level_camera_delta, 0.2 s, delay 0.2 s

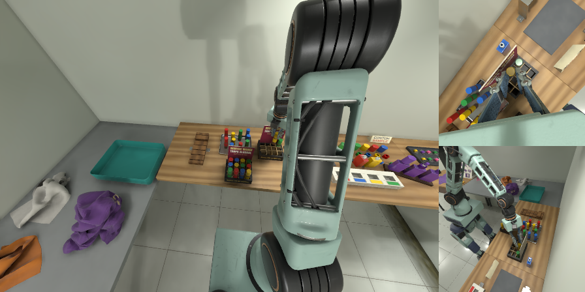R 297 537 544, 23 94 26, 74 0 -67, 21. Base. Camera 680, 0 76 65, 100 0 0

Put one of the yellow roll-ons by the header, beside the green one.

R502506499500500500494 B500500500
